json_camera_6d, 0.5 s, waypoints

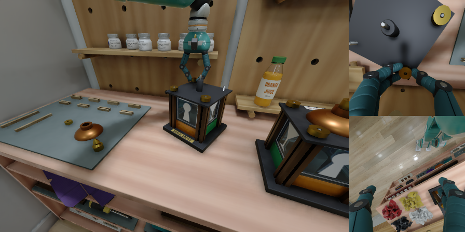R 345 52 -211, 0 85 53, -71 -38 60, 126, tips 0 -75 146, 12 74 147, -12 74 147. L 76 -146 487, 2 85 53, -96 -13 24, 16, tips 0 16 145, 12 -16 146, -12 -18 146. Base. Head 45 32. Camera 318, 0 -85 -53
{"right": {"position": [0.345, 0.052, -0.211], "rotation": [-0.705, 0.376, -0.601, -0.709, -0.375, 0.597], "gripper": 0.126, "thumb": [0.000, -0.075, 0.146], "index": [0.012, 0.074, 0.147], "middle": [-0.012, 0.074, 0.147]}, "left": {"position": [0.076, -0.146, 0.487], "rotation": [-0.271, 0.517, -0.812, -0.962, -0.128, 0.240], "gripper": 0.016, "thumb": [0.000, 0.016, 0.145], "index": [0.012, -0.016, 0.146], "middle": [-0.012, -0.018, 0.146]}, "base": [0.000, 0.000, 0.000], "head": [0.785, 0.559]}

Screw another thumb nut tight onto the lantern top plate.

{"right": {"position": [0.345, 0.051, -0.211], "rotation": [-0.705, 0.376, -0.601, -0.709, -0.375, 0.597], "gripper": 0.126, "thumb": [0.000, -0.075, 0.146], "index": [0.012, 0.074, 0.147], "middle": [-0.012, 0.074, 0.147]}, "left": {"position": [0.077, -0.146, 0.490], "rotation": [-0.907, 0.236, -0.348, -0.420, -0.468, 0.778], "gripper": 0.002, "thumb": [0.000, 0.012, 0.144], "index": [0.012, -0.013, 0.145], "middle": [-0.012, -0.015, 0.145]}, "base": [0.000, 0.000, 0.000], "head": [0.783, 0.559]}
